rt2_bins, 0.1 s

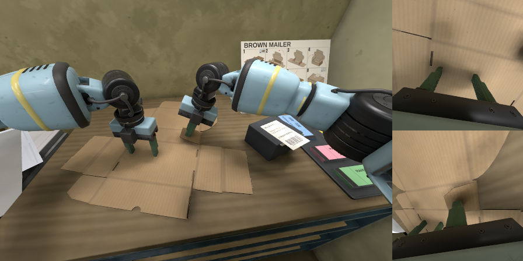R 611 18 32, 5 33 -94, -15 -93 -34, 0. L 544 163 15, 1 0 -100, -16 -99 0, 70. Base. Head -1 40. Camera 235 -1 354, 77 -1 -64, -2 -100 0

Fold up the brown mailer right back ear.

0 127 128 128 128 128 126 254 128 128 128 128 128 128 93 128 128 128 128 128
